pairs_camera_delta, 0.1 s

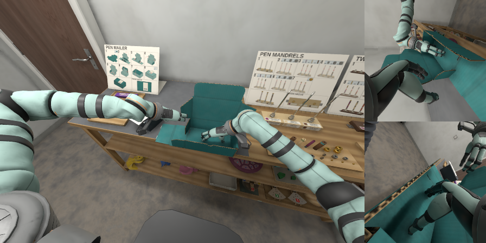R 148 93 590, 2 54 84, -99 -12 10, 81, tips 10 -10 103, 17 85 105, 3 85 105. L -26 -13 539, 15 8 99, -99 -2 15, 49, tips 13 -8 104, 18 -70 105, 3 -70 105. Base. Camera 1355, -3 -67 -74

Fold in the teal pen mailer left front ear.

R: position x=+4 y=+6 z=+9 rotation rx=-0.2 ry=-0.7 rz=+0.6 grip=-4 thumb thumb_x=+3 thumb_y=+5 thumb_z=+2 index index_x=+0 index_y=-2 index_z=+1 middle middle_x=+0 middle_y=+0 middle_z=+0 | L: position x=+2 y=-1 z=+3 rotation rx=-0.2 ry=-0.1 rz=+0.1 grip=-1 thumb thumb_x=+0 thumb_y=+0 thumb_z=+0 index index_x=+0 index_y=+0 index_z=+0 middle middle_x=+0 middle_y=+0 middle_z=+0 | base forward=+0 left=+0 turn_left=+0.0
